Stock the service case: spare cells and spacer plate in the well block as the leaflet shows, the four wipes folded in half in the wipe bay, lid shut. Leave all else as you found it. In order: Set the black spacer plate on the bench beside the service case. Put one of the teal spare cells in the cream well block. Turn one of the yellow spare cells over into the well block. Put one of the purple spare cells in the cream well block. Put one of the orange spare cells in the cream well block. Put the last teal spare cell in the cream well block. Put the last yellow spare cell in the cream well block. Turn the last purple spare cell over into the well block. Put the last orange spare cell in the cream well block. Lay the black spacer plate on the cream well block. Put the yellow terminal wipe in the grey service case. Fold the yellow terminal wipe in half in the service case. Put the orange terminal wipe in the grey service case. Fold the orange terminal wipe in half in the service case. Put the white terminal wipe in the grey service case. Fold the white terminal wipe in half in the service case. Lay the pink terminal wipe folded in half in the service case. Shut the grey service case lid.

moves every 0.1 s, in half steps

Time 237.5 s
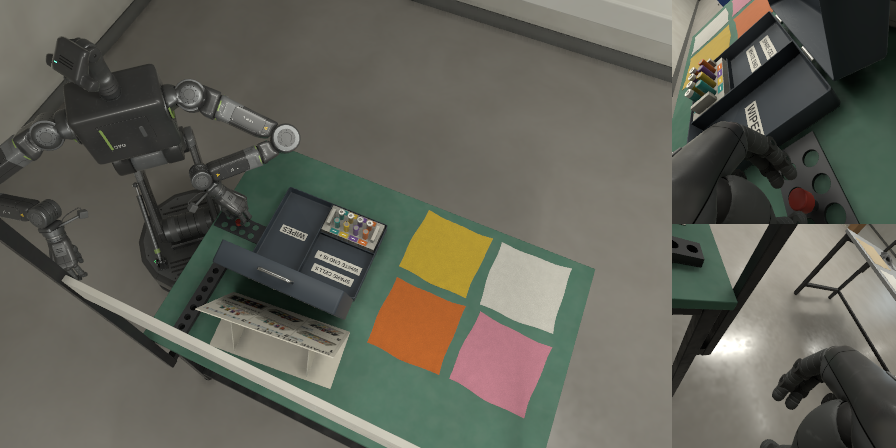C563 R297905419500600500530500405036t515521624i523572626m506573626r490540566l478539559e213863466 L416923472500600500407500537028t515475624i524432626m506431625r490460566l479461560e461870519

L501524499
L501516499501500499500
L500508500
hold
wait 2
Lt500495500i500506500m500505500
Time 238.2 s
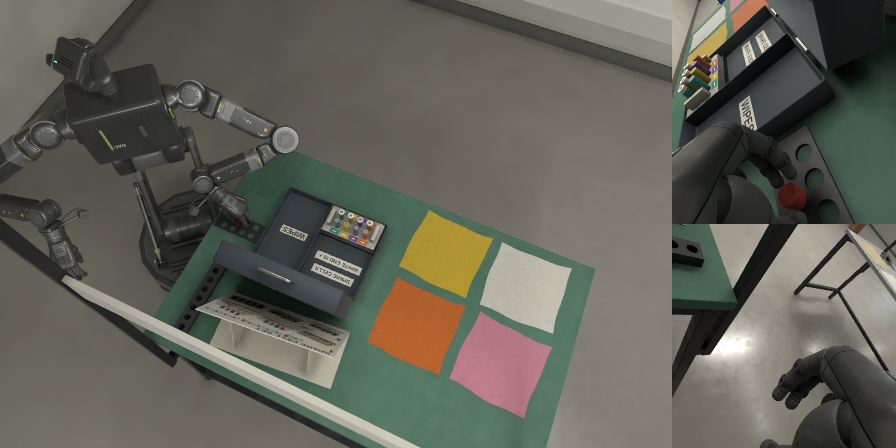C563 R297905419500600500530500405036t515521624i523572626m506573626r490540566l478539559e213863466 L416927472500600500407500537028t515475624i524432626m506431625r490460566l479461560e460871519

hold
Lt500495500i500506500
Lt500496500i500506500m500505500
Lt500498500i500506500m500505500
Lt500501500i500502499m500505500
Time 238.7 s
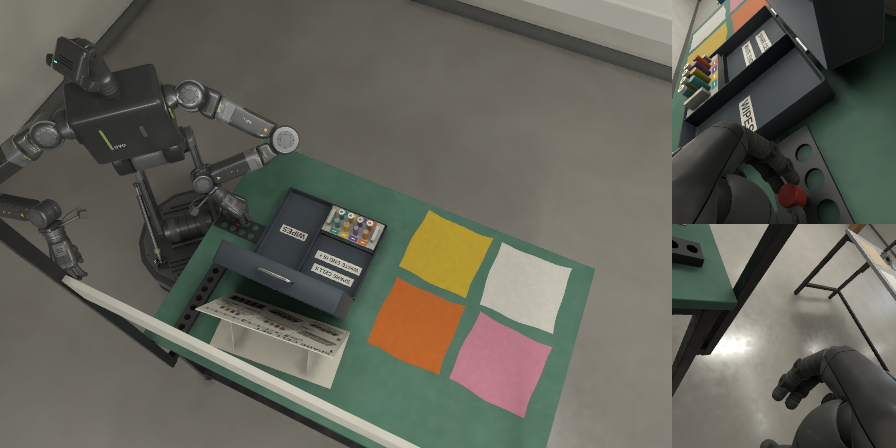C563 R297905419500600500530500405036t515521624i523572626m506573626r490540566l478539559e213863466 L416927472500600500407500537017t515470625i524439626m506438625r490460566l479461560e460871519

Lm500502500
Lt500491498i499505498m500502499r500500499l500500499
Lt501484496i499508498m500503498r500500497l500500497
Lm500504498l501500497
Lr500500497
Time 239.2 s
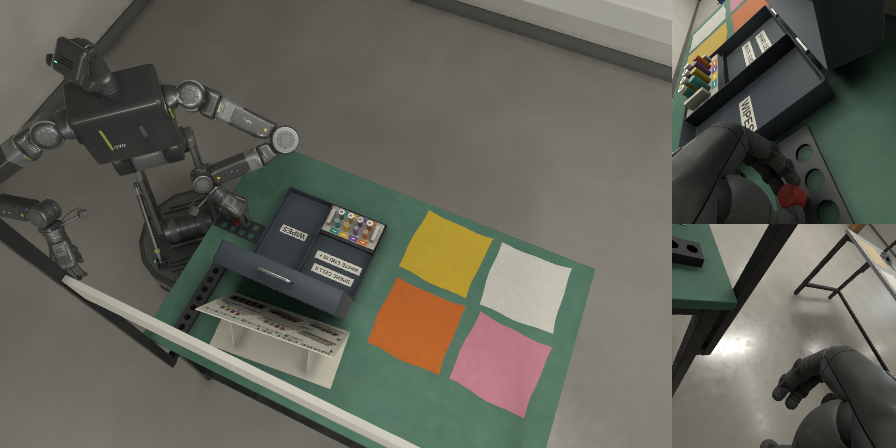C563 R297905419500600500530500405036t515521624i523572626m506573626r490540566l478539559e213863466 L416927472500600500407500537014t515469625i524440626m506440625r490460564l479461557e460871519

Li498508498r500500497l501499497
Lr500500497
Lr500500497
Lr500500497l500500498
L501496501
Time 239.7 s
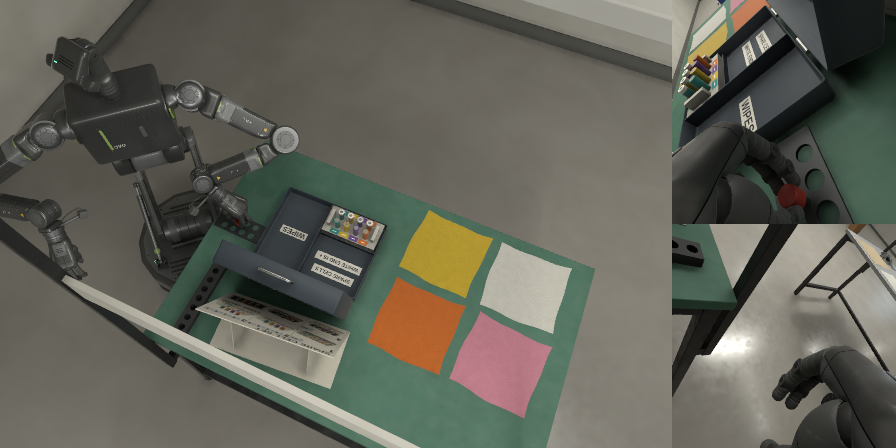C563 R297905419500600500530500405036t515521624i523572626m506573626r490540566l478539559e213863466 L416927472500600500407500537014t515469625i524440626m506440625r490460560l479460554e460871519

L501492501r500499497l500500498
L501482499
L501470499
L503458500t503487496r499499499l500499499
L506452500t503486496m500505497e510468493
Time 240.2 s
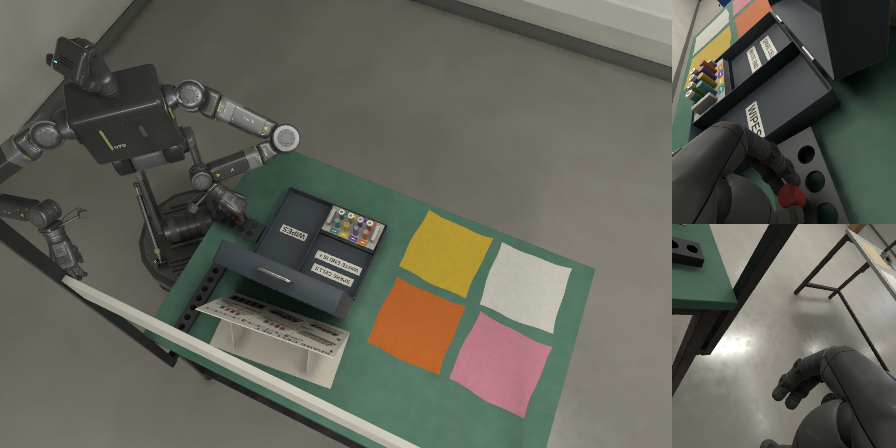C563 R297905419500600500530500405036t515521624i523572626m506573626r490540566l478539559e213863466 L416921472500600500407500537014t514469624i524440626m506440625r490459557l479460552e461869519

L518452499t503485495i498509497m500506497r499499499e516454502
L535456496t503483495i498510497m500507497r500498499l500499499e521454521
L551464495t503482494i498511496
L567470494
L579472492
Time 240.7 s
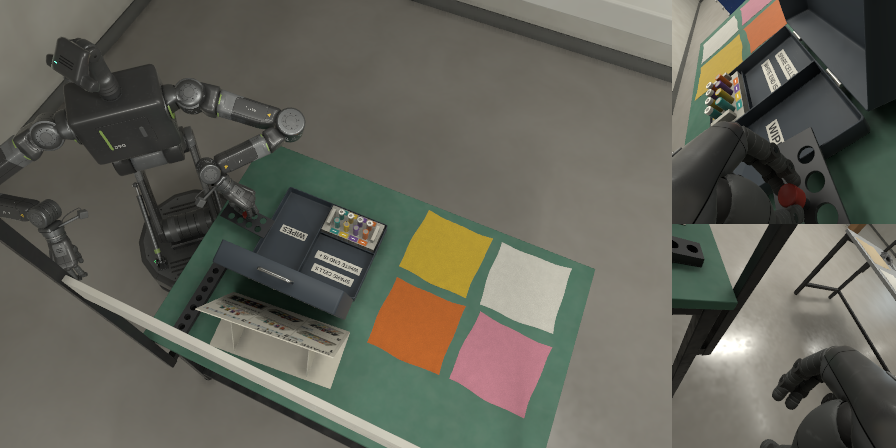C563 R297905419500600500530500405036t515521624i523572626m506573626r490540566l478539559e213863466 L427911471500600501407500537013t515469624i524441626m507440625r490457556l478458551e466857527

L582472492
L582474492
L584474491
L582478492
L582482492
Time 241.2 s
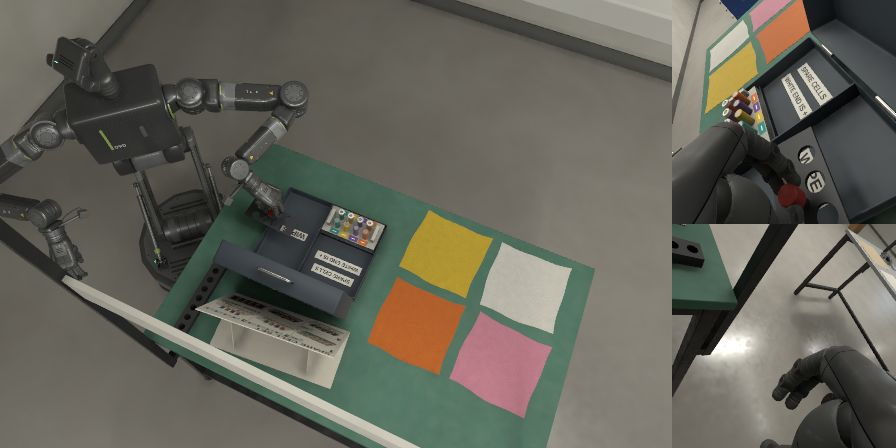C563 R297905419500600500530500405036t515521624i523572626m506573626r490540566l478539559e213863466 L450904469500600501407500538013t515469624i524441626m507440625r490457556l478458551e469848544

L585486495500498500500
L586492497
L583496499
L585496498
L585496498499498499500
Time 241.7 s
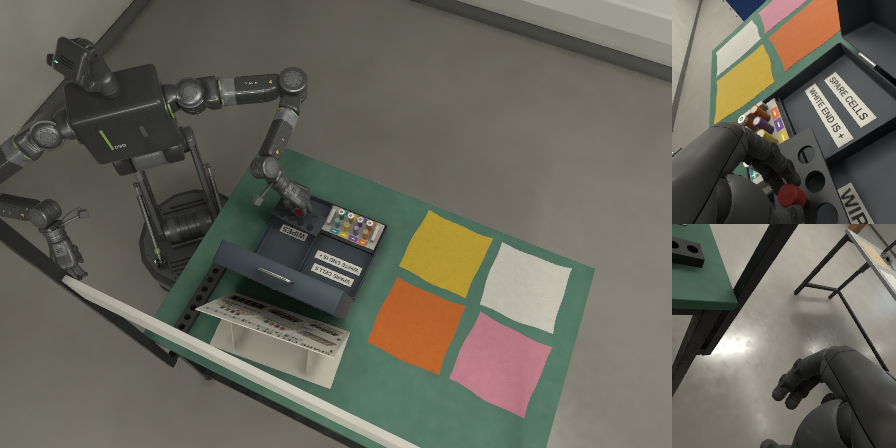C563 R297905419500600500530500405036t515521624i523572626m506573626r490540566l478539559e213863466 L471902468500600501407499537013t515469624i524441626m507440625r490457556l478458551e468844554

L585496498
L585496498
L585496498t504483494
L585498498
L585498498499498499500
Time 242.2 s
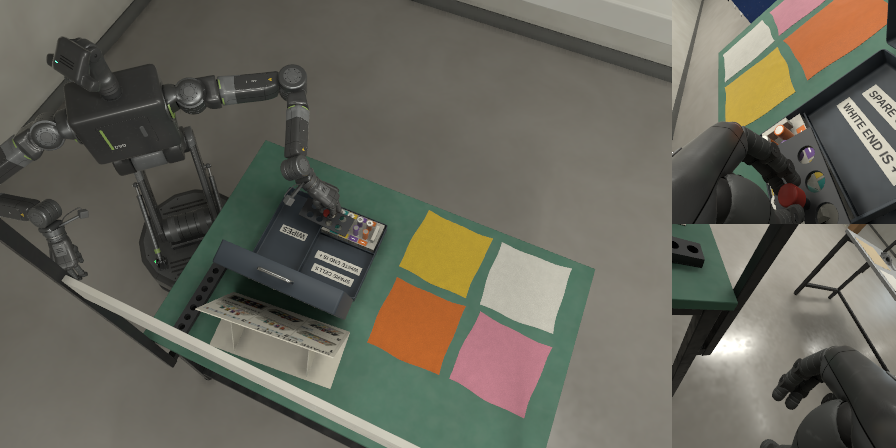C563 R297905419500600500530500405036t515521624i523572626m506573626r490540566l478539559e213863466 L497902467500600500407500536013t515469624i524441626m507440625r490457556l478458551e468843555

L578498499
L571500498
L558502496
L544504496e503502483
L530504499e503498486
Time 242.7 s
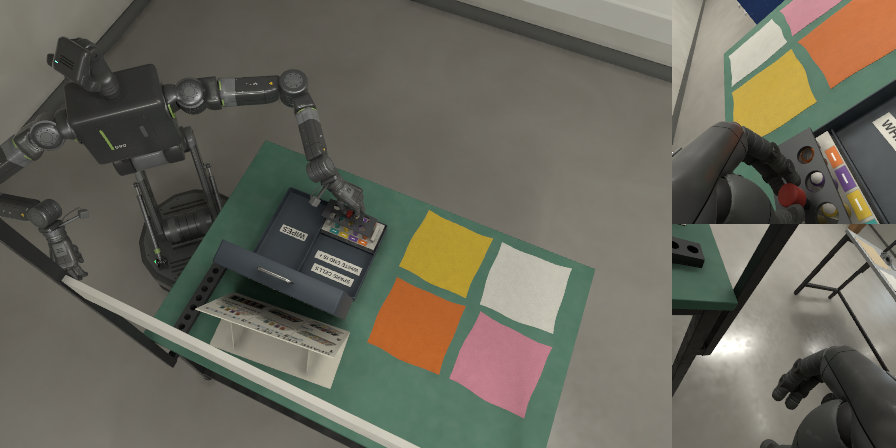C563 R297905419500600500530500405036t515521624i523572626m506573626r490540566l478539559e213863466 L515903467500600500406500535013t516469624i524440626m507440625r490457556l478458551e468845551

L517502497
L507500499
hold
hold
hold
L499498499
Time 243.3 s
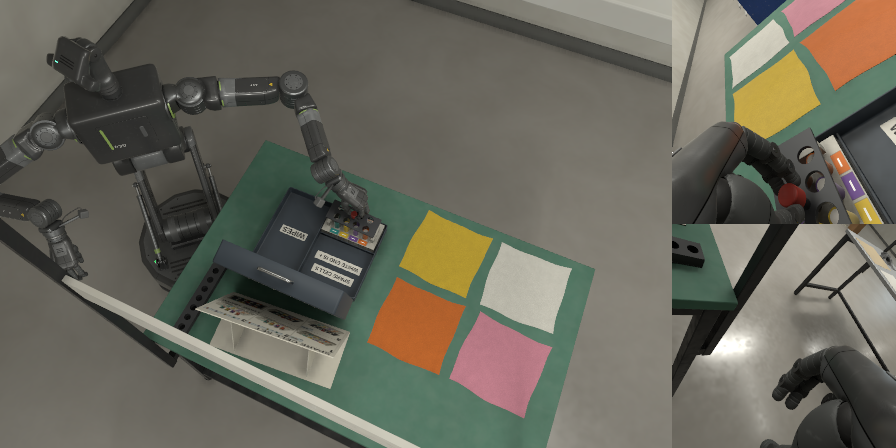C563 R297905419500600500530500405036t515521624i523572626m506573626r490540566l478539559e213863466 L518904467500600500406500535013t516469624i524440626m507440625r490457556l478458551e469845550

hold
hold
L497500500
L497502500497498497500
L496506501
L496508501497498497500
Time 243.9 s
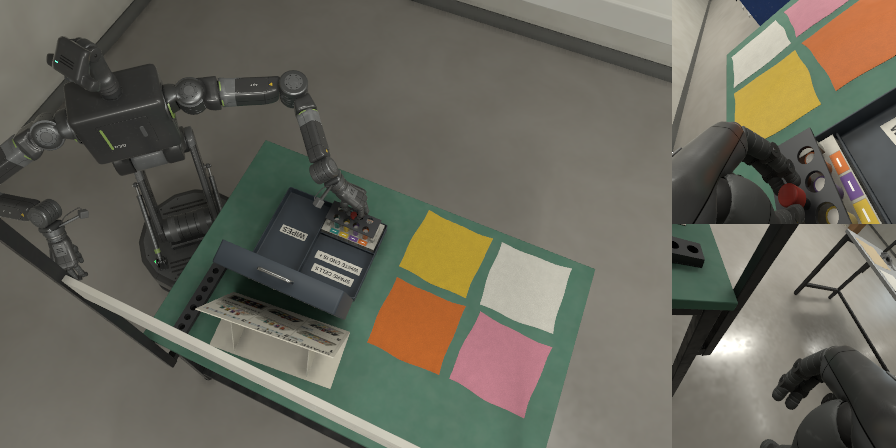C563 R297905419500600500530500405036t515521624i523572626m506573626r490540566l478539559e213863466 L518905467502600498406502534013t516469624i524440626m507440625r490457556l478458551e468845550

L497508500496498496500
L497508500
L497506500499498499500
L499504499
L499502499
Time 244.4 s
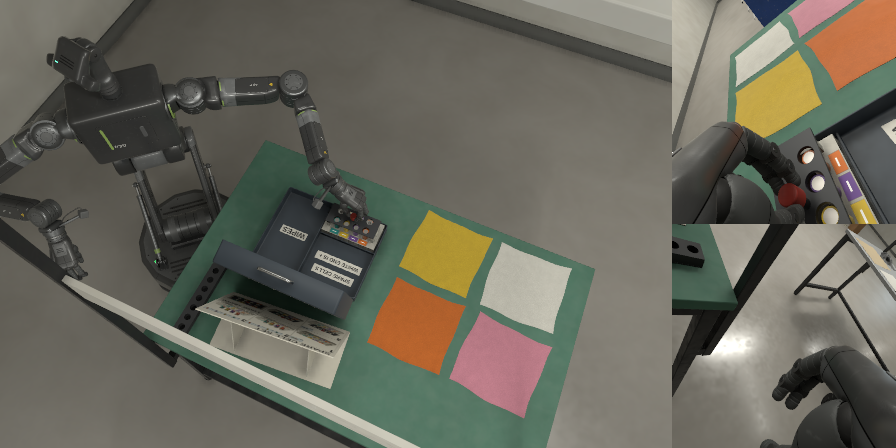C563 R297905419500600500530500405036t515521624i523572626m506573626r490540566l478539559e213863466 L518907467504600496406505533013t516469624i524440626m507440625r490457556l478458551e468845551

hold
hold
hold
hold
hold
L496496499
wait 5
L500498500
L500500500
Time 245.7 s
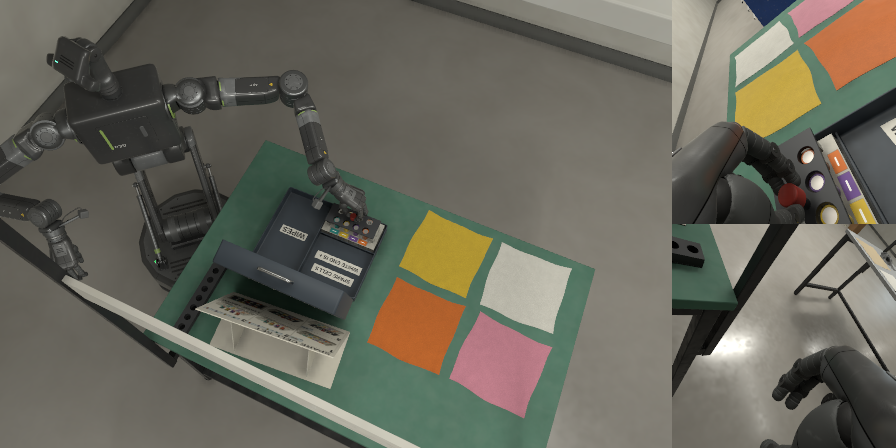C563 R297905419500600500530500405036t515521624i523572626m506573626r490540566l478539559e213863466 L517907467504600496406505533013t516469624i524440626m507440625r490457556l478458551e468845551

L500502500
L499504499
L499506499
L499506499
L499508499
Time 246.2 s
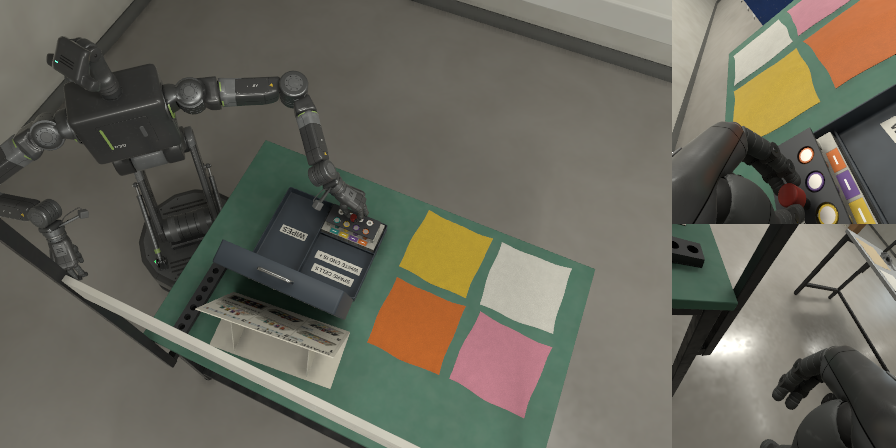C563 R297905419500600500530500405036t515521624i523572626m506573626r490540566l478539559e213863466 L518909467504600496406505533013t516469624i524440626m507440625r490457556l478458551e468846551

L499510499
L500510500
L499510501
L497510500
L499508499
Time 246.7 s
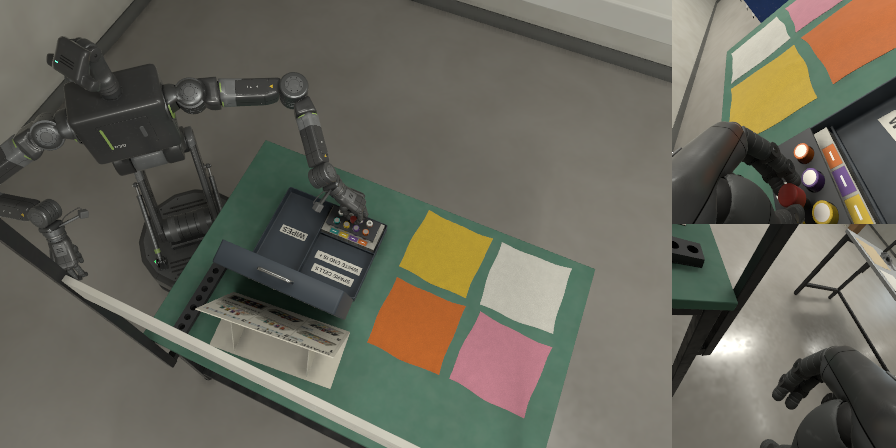C563 R297905419500600500530500405036t515521624i523572626m506573626r490540566l478539559e213863466 L518913467504600496406505533013t516469624i524440626m507440625r490457556l478458551e468846550

L500504500
hold
hold
R501498499t500495500i500505500m501505500 Lt502491498i499506498m499504498
R504498499t500489500i500511500m501511500 Lt500501500i500501500m500501500
R510496499t500489500i500511500m500511500 Li500499500m500499500
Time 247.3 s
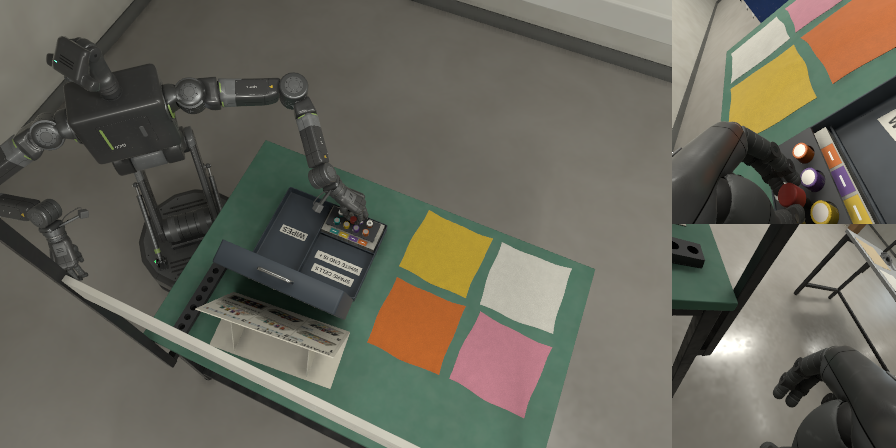C563 R297905419500600500530500405045t515517624i523577626m506577626r490540566l478539559e214864465 L518913467504600496406505533014t516469624i525440626m506440625r490457556l478458551e468846550

R513496499t500492500 L499500499t500502500i500498500m501498500
R517494497 L499494499i500498500m500497500
R521492496 L499486499t500502500i500497500m500497500
R524492496501500499500 L500474500t500508500i499490499m500491500r500501504l500501503
R530490496 L499464501t500513500i499485499m500487500
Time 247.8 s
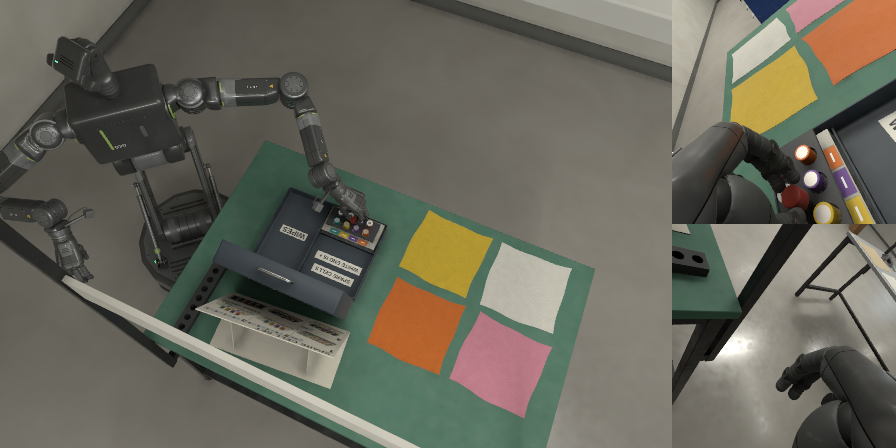C563 R303903418500600500530500405060t515509624i524584626m506584626r490540566l478539559e219869461 L518911467504600496406505533023t515473624i525435626m507435625r490457556l478458551e468846550

R533488496500500497500e533518471 L494458500500502500500t500517500i499482499m500483500r500502507l501502506
R537488495e534516469 L489456497499506501500t500514500i500486500m500486500l500501504
R537488495501500499500e540520469 L476460496499512501500t500508500i500492500m500491500r500500503l500500503
R537488495501500499500 L465468495500518500500r500500502l500500502
R538488496500500497500 L452476494501524501500r500500502
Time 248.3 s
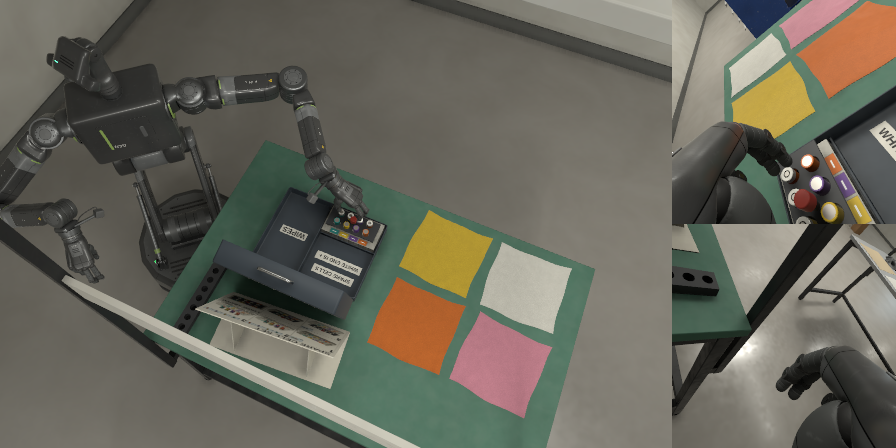C563 R313900417502600501530501405060t515509624i523584626m506584626r490540566l478539559e229875453 L513901466503600496409504541059t515491624i524416625m507416625r490459563l478460557e468843554

R540486495500500497500 L444480491500528503500
R537488495 L438484491500530503500r500500502l501500501
R537488495 L435486491500532503500r500501501
R538488496500500497500 L436488489500532503500
R540488495 L436488489500532503500l500501501
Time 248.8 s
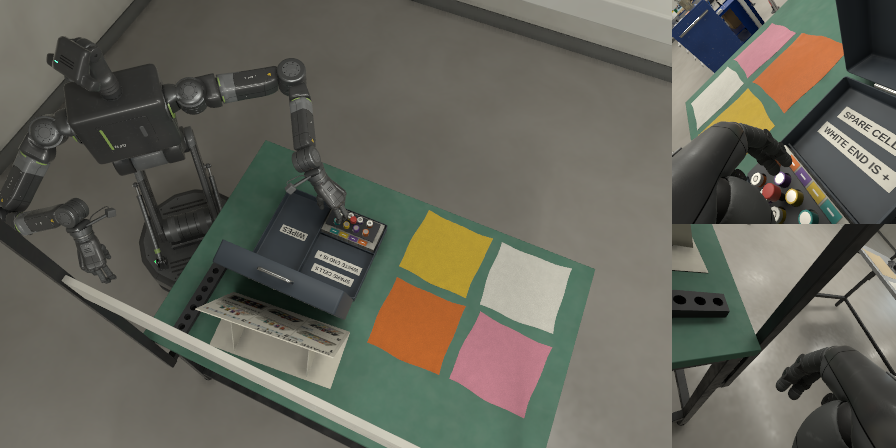C563 R324897416504600502530500405060t515509624i523584626m506584626r490540566l478539559e241878445 L497897464500600495424503565060t515491624i524416625m507416625r490460566l479460559e467841560

R537486495500500497500 L435486491500532503500
R537486495 L434486489500532503500
R533488496501500499500 L435486491500532503500
R530490496501500499500 L436488489500532503500
R525492497500500497500 L436488489500532503500
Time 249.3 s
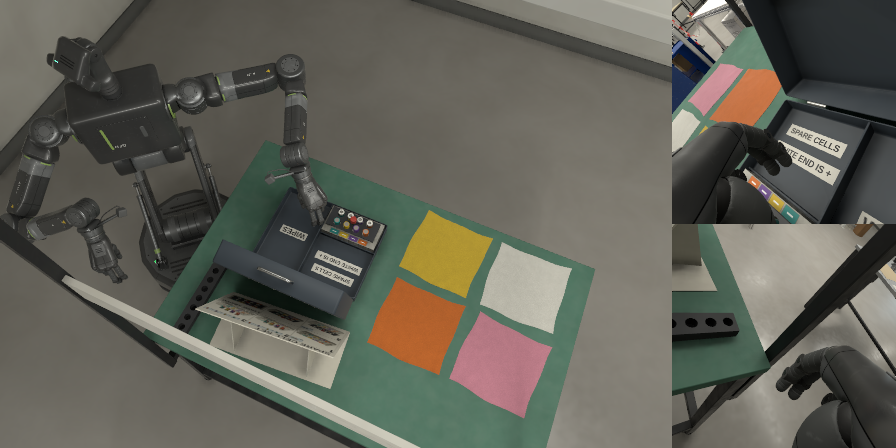C563 R334894415505600502530501405060t515509624i523584626m506584626r490540566l478539559e253879440 L479894461496600496447501585060t515491624i524416625m507416625r490460566l479461560e466840563

R523492497 L436488489501532504500
R517492497 L445488492500528503500
R513494499 L453488492500522503500
R507496499 L468492495500514503500
R504498499 L477494497500510500500
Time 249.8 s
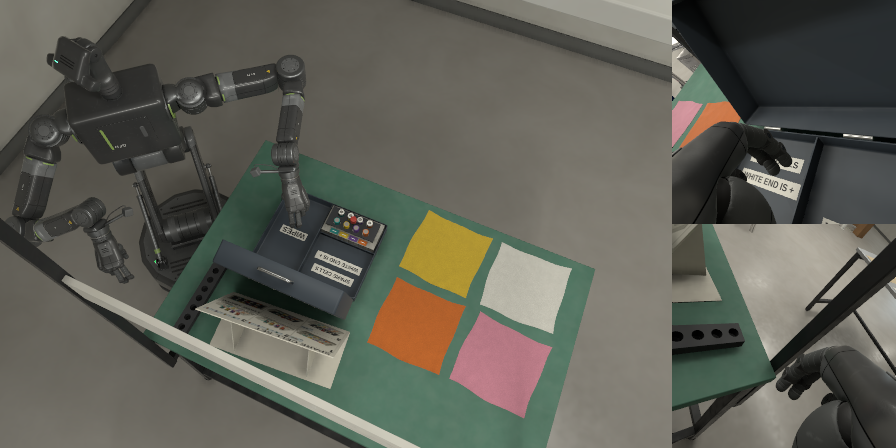C563 R339892414506600502530500405060t515509624i523584626m506584626r490540566l478539559e258880438 L466891459493600498468500595060t515491624i524416625m507416625r490460566l479461560e466840562

L489496500
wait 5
R497498500
hold
hold
B498501500
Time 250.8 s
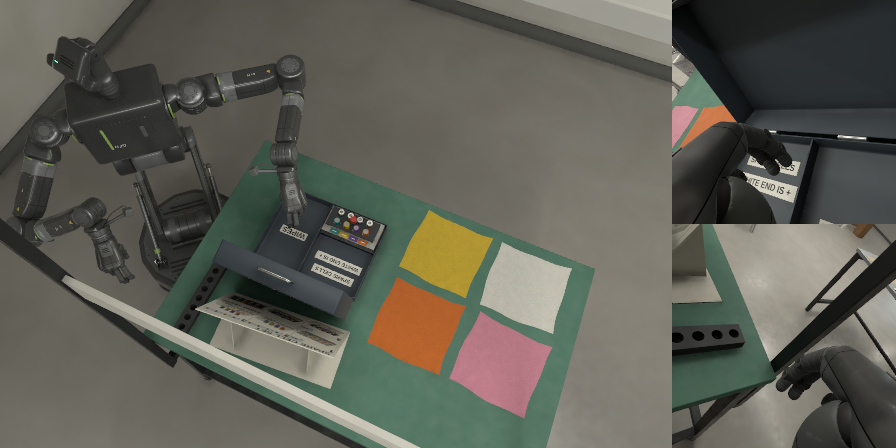C563 R340892414506600502530500405060t515509624i523584626m506584626r490540566l478539559e258880438 L465891459493600498470500595060t515491624i524416625m507416625r490460566l479461560e466840562

B493505499
B485511499
B476517498
L501496510499500501500 B468523498
B462527497
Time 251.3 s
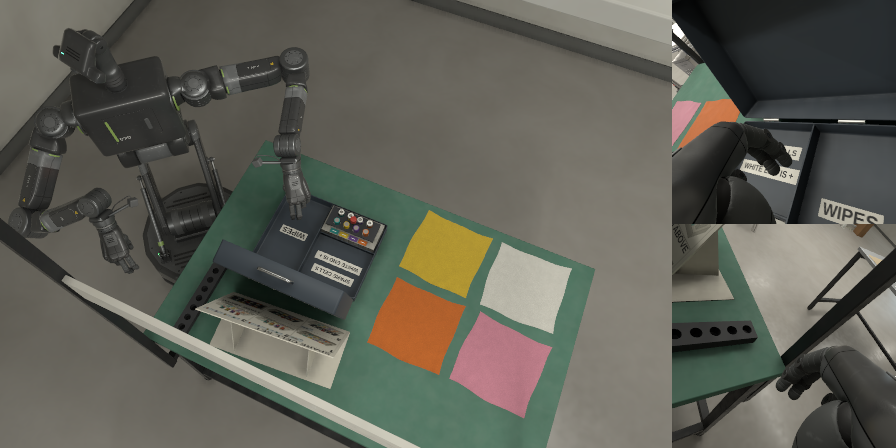C563 R342893425506600502529500404060t515509624i523584626m506584626r490540566l478539559e261880450 L468891470493600498471500596060t515491624i524416625m507416625r490460566l479461560e470839573

R501498504500500500500 B457531497
R500500500 B453534497
L499500499 B450537496
B448538496
B446539496
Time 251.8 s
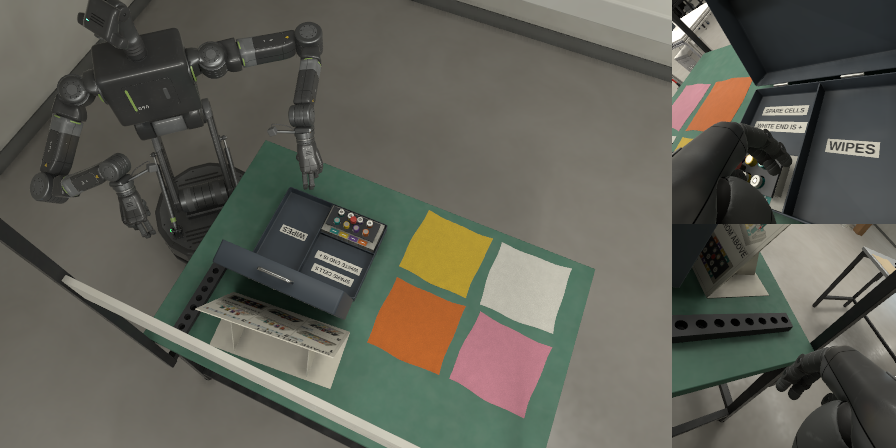C563 R352893456506600502528501404060t515509624i523584626m506584626r490540566l478539559e271880482 L478891499493600498472500596060t515491624i524416625m507416625r490460566l479461560e481840602

B445539496
B447539496
B450537496
B455533496
B459530497
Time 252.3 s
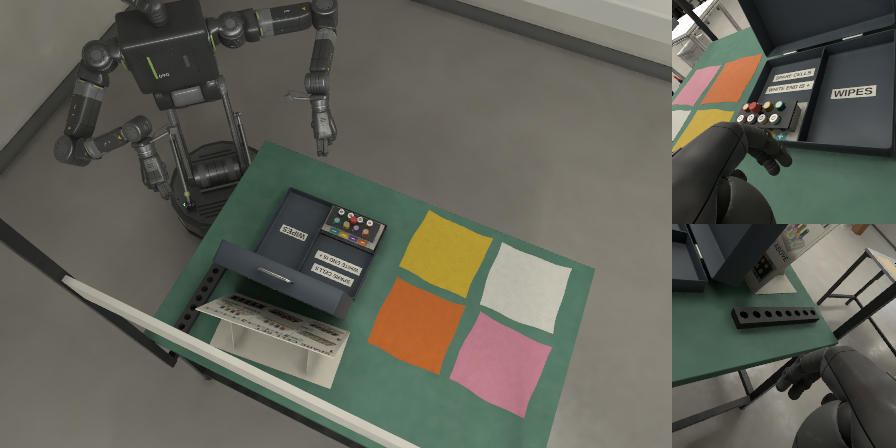C563 R362892490506600502527500404060t515509624i523584626m506584626r490540566l478539559e281880516 L489891531493600498473500596060t515491624i524416625m507416625r490460566l479461560e493840633

B464526498
B471521498
B479515498
B487509499
B494504499
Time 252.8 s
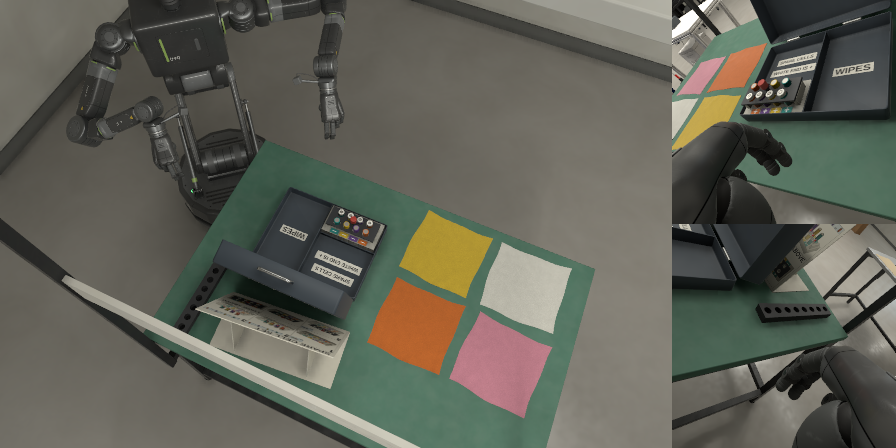C563 R367892507506600502526500403060t515509624i523584626m506584626r490540566l478539559e286880534 L494891547493600498474500597060t515491624i524416625m507416625r490460566l479461560e500840648

B497504496
B496510489
B493518480
B489526472
B486534465
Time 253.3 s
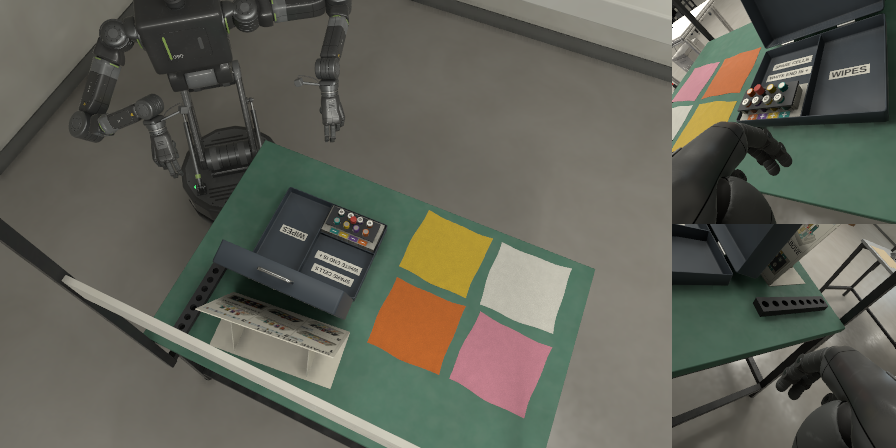C563 R366893511507600502521501402060t515509624i523584626m506584626r490540566l478539559e288880543 L495891543493600499479500598060t515491624i524416625m507416625r490460566l479461560e507840646

B483541457
B481546451
B480550446
B479555442
B479558438
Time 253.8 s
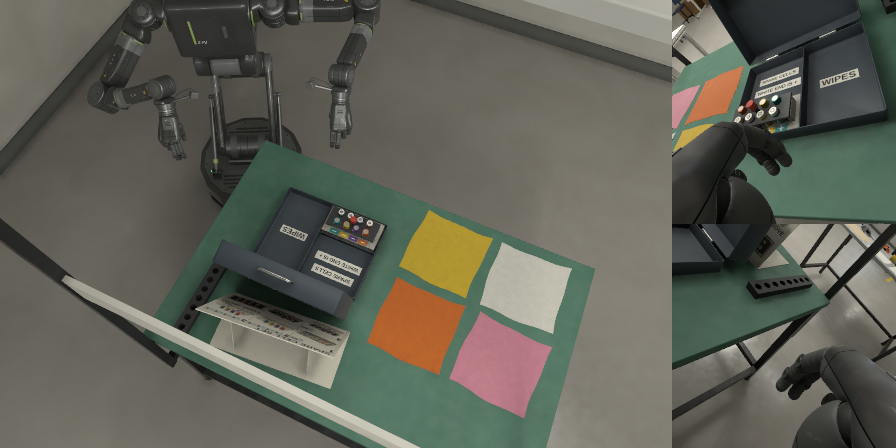C563 R369892529507600500501500400060t515509624i523584626m506584626r490540566l478539559e298880575 L502891536493600500499500600060t515491624i524416625m507416625r490460566l479461560e533840634

B478560436
B477562434
B476563433
B477562434
B478559437
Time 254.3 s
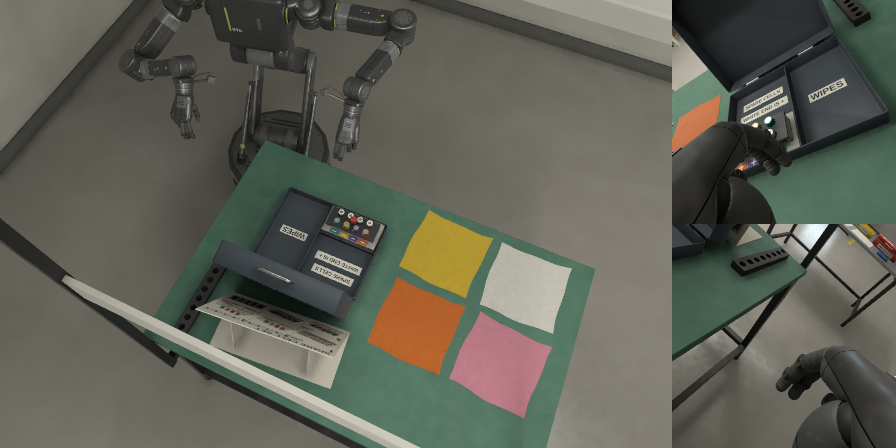C563 R376892548506600499479500402060t515509624i523584626m506584626r490540566l478539559e320880612 L507891525493600502521500598060t515491624i524416625m507416625r490460566l479461560e562840610

B479556440
B480553444
B481548449
B483542455
B486535462
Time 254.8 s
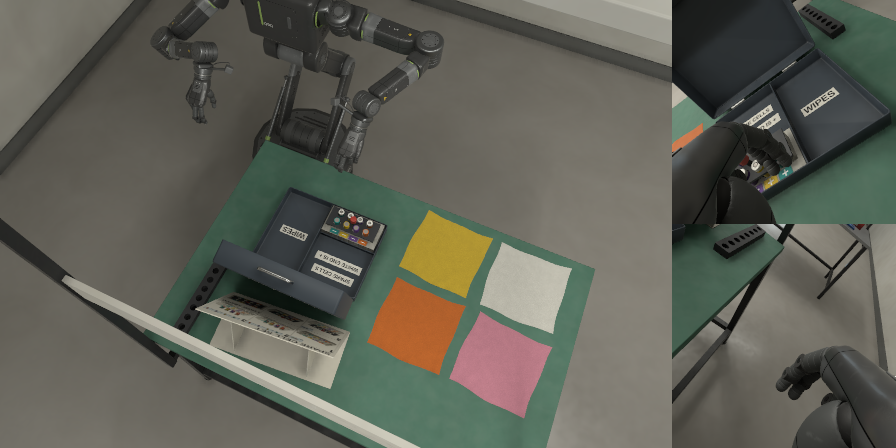C563 R388892565506600497457500410060t515509624i523584626m506584626r490540566l478539559e344880638 L510891513493600503543500590060t515491624i524416625m507416625r490460566l479461560e581840586

B488528469
B491521477
B494513485
B498506494
B500503500
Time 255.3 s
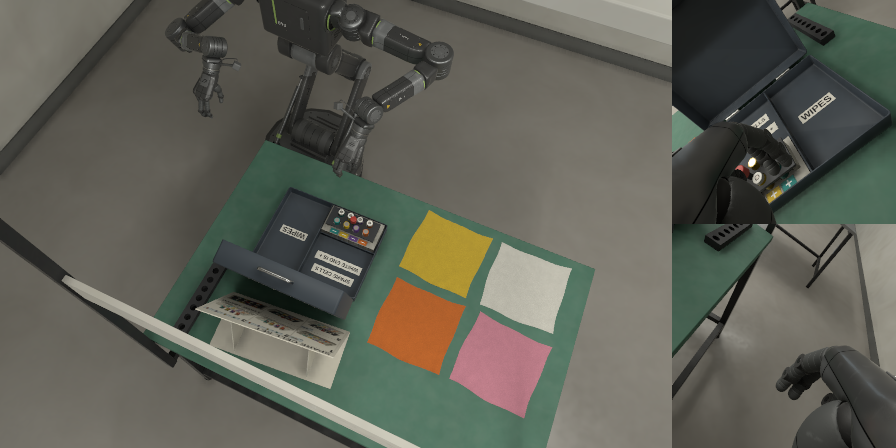C563 R392892570506600497450500413060t515509624i523584626m506584626r490540566l478539559e354880647 L510891508493600504550500587060t515491624i524416625m507416625r490460566l479461560e586840576

B500505501
B500509500
B500515500
B500519500
B500523500
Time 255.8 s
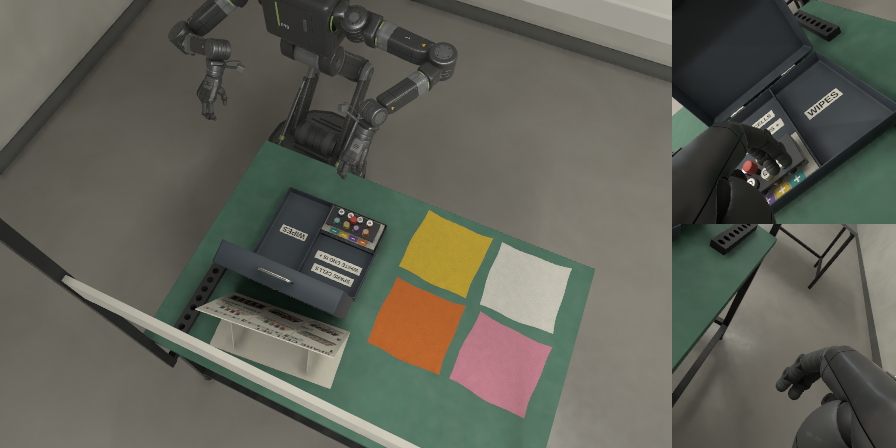C563 R397893567506600497450500413060t515509624i523584626m506584626r490540566l478539559e360880643 L515891505494600504550500587060t515491624i524416625m507416625r490460566l479461560e592840574

B500527500
B500531500
B500535500
B500538500
B501542500
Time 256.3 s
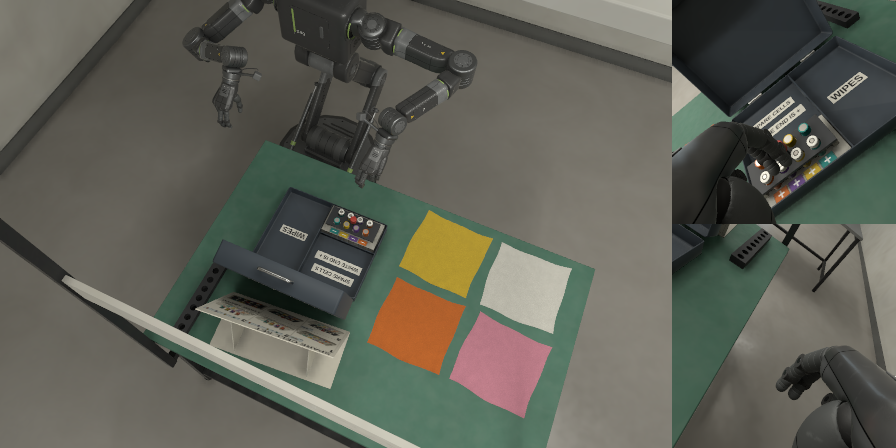C563 R410893559506600497450500413060t515509624i523584626m506584626r490540566l478539559e375880634 L528891498494600504550500587060t515491624i524416625m507416625r490460566l479461560e607840565

B501544500
B500548500
B500551500
B500554500
B500556500
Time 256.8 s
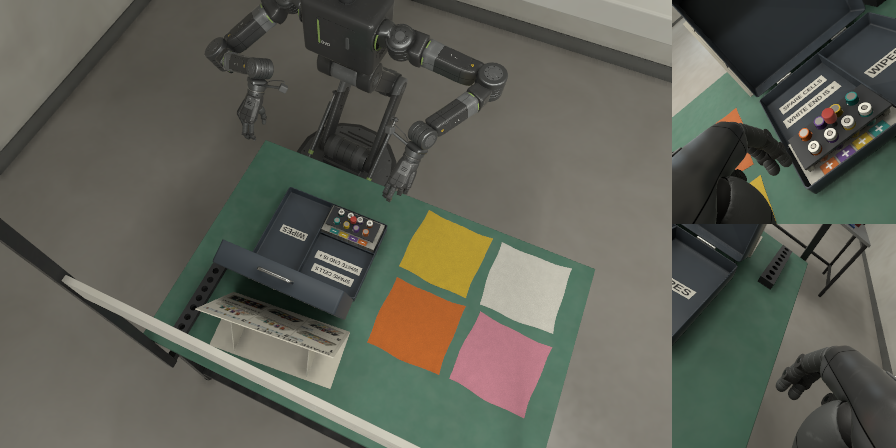C563 R436893545506600497450500413060t515509624i523584626m506584626r490540566l478539559e398880621 L554891483494600504550500587060t515491624i524416625m507416625r490460566l479461560e630840551

B500558500
B501560500
B501561500
B500563500
B500563500
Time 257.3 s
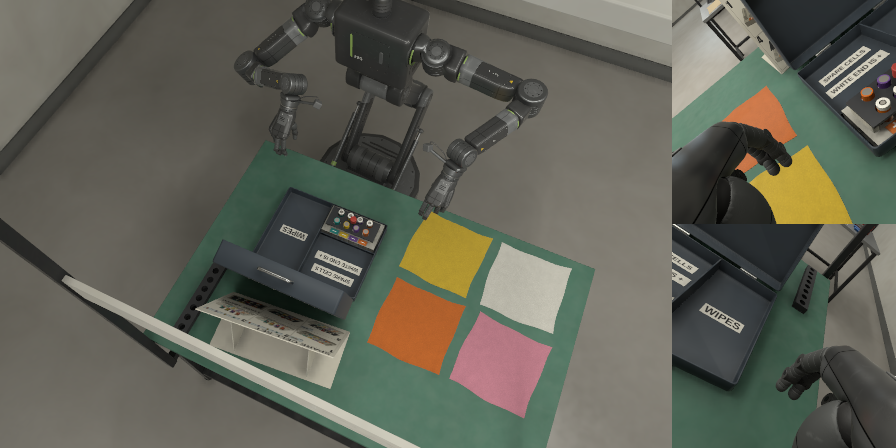C563 R465893528506600497450500413060t515509624i523584626m506584626r490540566l478539559e427880604 L582891466494600504550500587060t515491624i524416625m507416625r490460566l479461560e659840535

B500564500
B501565500
B501565500
B500565500
B500563500
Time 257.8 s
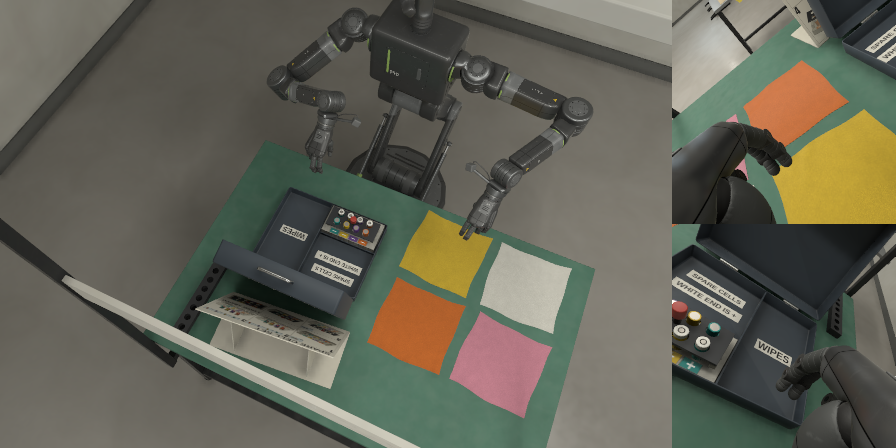C563 R493893511506600497450500413060t515509624i523584626m506584626r490540566l478539559e458880586 L611891450493600504550500587060t515491624i524416625m507416625r490460566l479461560e690840517

B500564500
B500563500
B501561500
B501560500
B500558500
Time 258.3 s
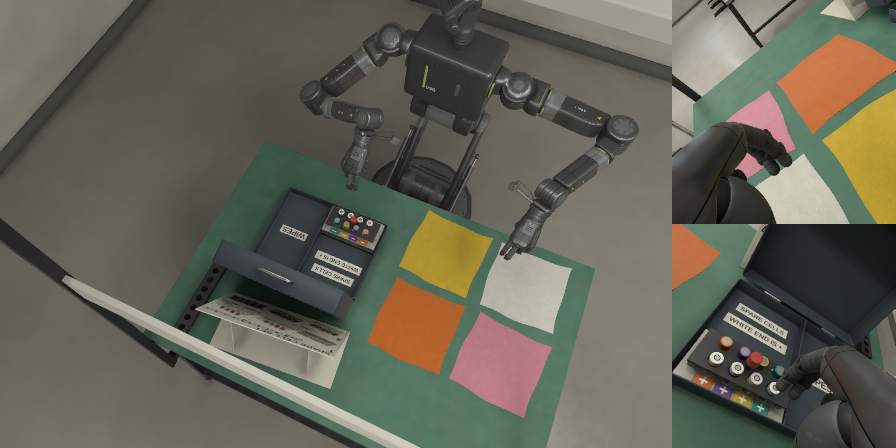C563 R523892494506600497450500413060t515509624i523584626m506584626r490540566l478539559e488880569 L641891433493600504550500587060t515491624i524416625m507416625r490460566l479461560e720840499

B500556500
B500553500
B500550500
B500547500
B501544500
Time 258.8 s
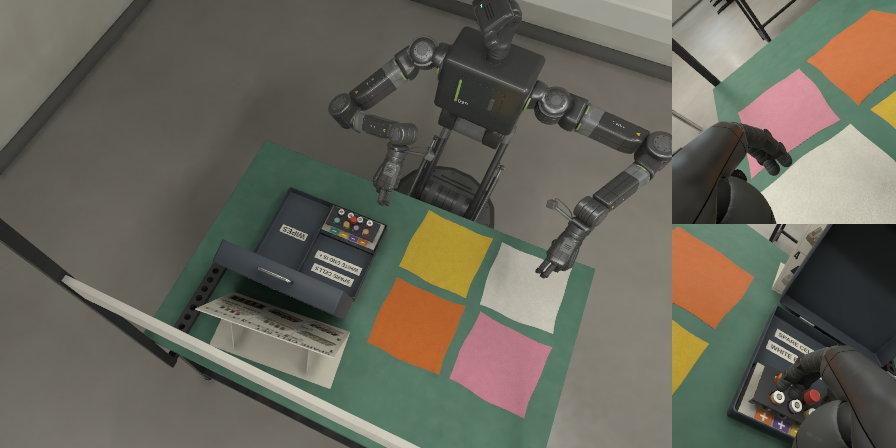C563 R551892478506600497450500413060t515509624i523584626m506584626r490540566l478539559e513880555 L669891416493600504550500587060t515491624i524416625m507416625r490460566l479461560e745840485

B501542500
B500539499
B500534499
B500530500
B500526501
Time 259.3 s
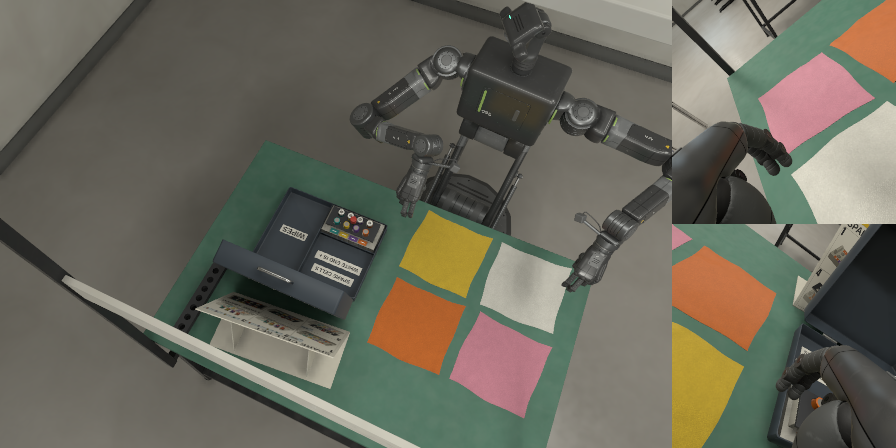C563 R568892468506600497450500413060t515509624i523584626m506584626r490540566l478539559e530880544 L686891406493600504550500587060t515491624i524416625m507416625r490460566l479461560e762840474

B500523500
B500519500
B500514500
B500510500
B500505500
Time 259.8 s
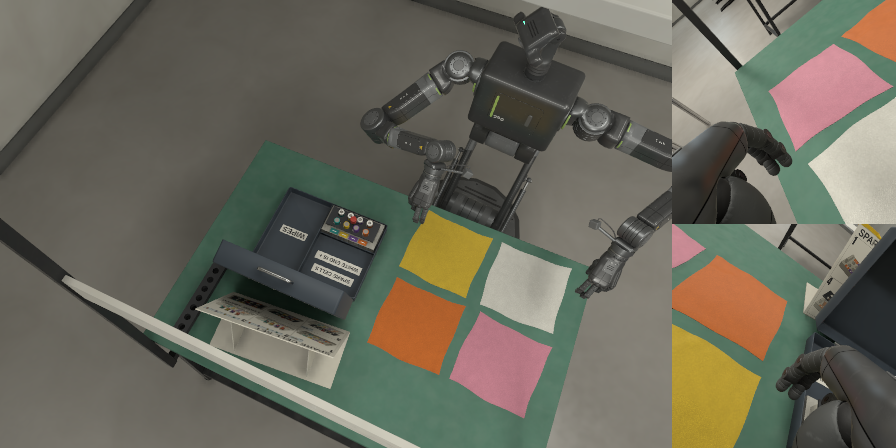C563 R577892463506600497450500413060t515509624i523584626m506584626r490540566l478539559e539880540 L694891401493600504550500587060t515491624i524416625m507416625r490460566l479461560e771840470

hold
hold
hold
hold
hold
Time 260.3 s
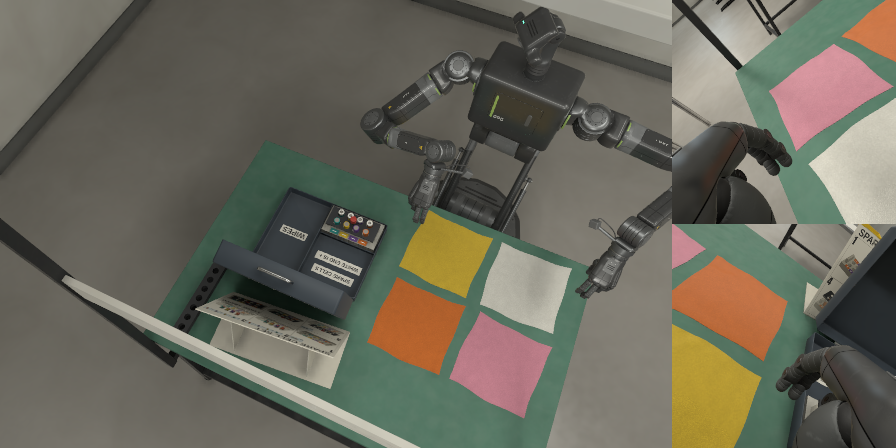C563 R576893463506600497450500413060t515509624i523584626m506584626r490540566l478539559e539880539 L694891401494600504550500587060t515491624i524416625m507416625r490460566l479461560e771840470

R500502500 L491502506
R497508500 L479506510
R496516501 L463514517
R497522500 L452522522
R500530497500498500500 L439530529
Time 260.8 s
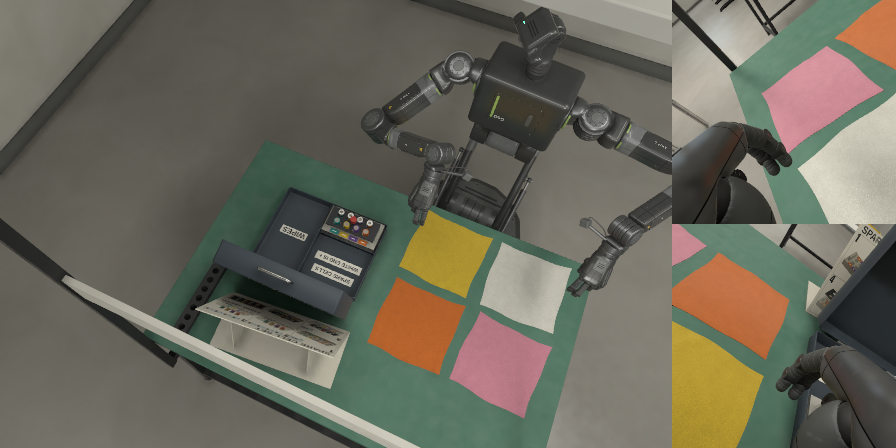C563 R577896463506600497450501413060t515509624i523584626m506584626r490540566l478539559e539881541 L687895404494600504550500587060t515491624i524416625m507416625r490460566l479461560e769841466

R500534494 L430532532500498500500
R499542496 L426534533
R497548494497498500500 L426534533
R499552493 L426534533499500501500
R499552493 L428536535497498500500
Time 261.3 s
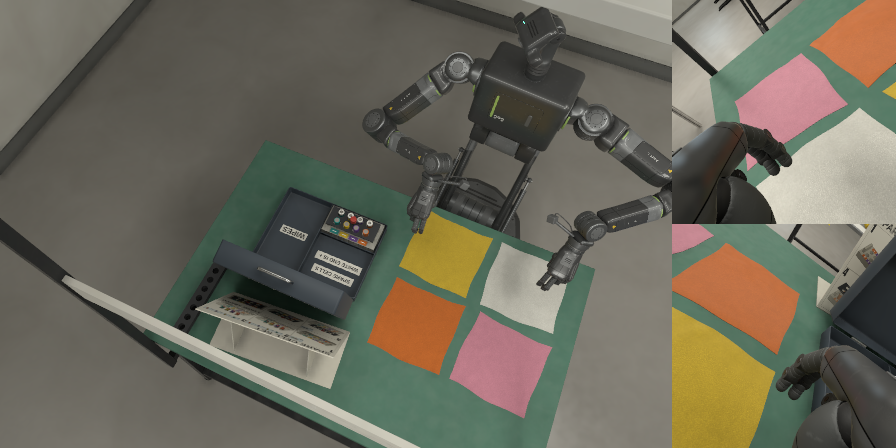C563 R577908461506600496452500412060t515509624i523584626m506584626r490540566l478539559e541886545 L668904413493600503549500587060t515491624i524416625m507416625r490460566l479461560e759850456

R500552494 L428536535
R500550494499498501500 L426534533e441536460
R500548494 L426534533
R499544496 L429534533500498500500
R500540497499498499500 L428536535
